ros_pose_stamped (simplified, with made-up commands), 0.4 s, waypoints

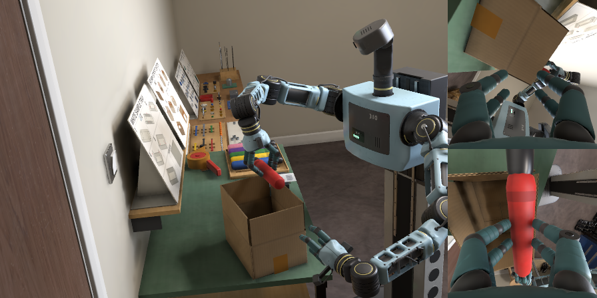R 493 -58 1076, -22 8 -97, -96 18 23, 30, tips 19 -24 130, 19 22 131, -19 22 131, -19 -24 130. L 517 217 953, -2 -100 0, 50 -1 87, 44, tips 18 30 131, 19 -30 131, -19 -30 131, -19 30 131. Base. Camera 1245 1256 1756, -39 -84 -37, -88 46 -11
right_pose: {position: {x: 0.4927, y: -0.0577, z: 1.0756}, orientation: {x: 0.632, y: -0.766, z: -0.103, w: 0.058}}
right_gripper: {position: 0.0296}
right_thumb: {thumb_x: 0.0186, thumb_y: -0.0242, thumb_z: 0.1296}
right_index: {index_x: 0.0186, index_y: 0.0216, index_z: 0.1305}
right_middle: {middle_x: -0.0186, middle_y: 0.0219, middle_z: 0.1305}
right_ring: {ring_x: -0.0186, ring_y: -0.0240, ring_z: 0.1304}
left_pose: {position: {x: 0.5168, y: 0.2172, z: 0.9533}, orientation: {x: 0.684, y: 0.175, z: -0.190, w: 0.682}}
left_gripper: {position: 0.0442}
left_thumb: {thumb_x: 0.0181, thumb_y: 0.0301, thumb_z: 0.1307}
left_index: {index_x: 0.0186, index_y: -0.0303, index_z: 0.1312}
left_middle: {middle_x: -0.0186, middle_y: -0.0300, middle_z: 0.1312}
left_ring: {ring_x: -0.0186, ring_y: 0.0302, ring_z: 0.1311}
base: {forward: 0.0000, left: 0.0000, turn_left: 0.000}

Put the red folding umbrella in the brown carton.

right_pose: {position: {x: 0.5157, y: -0.0133, z: 0.9956}, orientation: {x: 0.647, y: -0.758, z: -0.062, w: 0.048}}
right_gripper: {position: 0.0152}
right_thumb: {thumb_x: 0.0186, thumb_y: -0.0060, thumb_z: 0.1232}
right_index: {index_x: 0.0186, index_y: -0.0093, index_z: 0.1156}
right_middle: {middle_x: -0.0186, middle_y: -0.0089, middle_z: 0.1156}
right_ring: {ring_x: -0.0186, ring_y: 0.0068, ring_z: 0.1165}
left_pose: {position: {x: 0.5160, y: 0.2164, z: 0.9534}, orientation: {x: 0.686, y: 0.175, z: -0.189, w: 0.681}}
left_gripper: {position: 0.0447}
left_thumb: {thumb_x: 0.0182, thumb_y: 0.0306, thumb_z: 0.1316}
left_index: {index_x: 0.0186, index_y: -0.0305, index_z: 0.1312}
left_middle: {middle_x: -0.0186, middle_y: -0.0296, middle_z: 0.1313}
left_ring: {ring_x: -0.0186, ring_y: 0.0297, ring_z: 0.1312}
base: {forward: 0.0000, left: -0.0001, turn_left: 0.000}
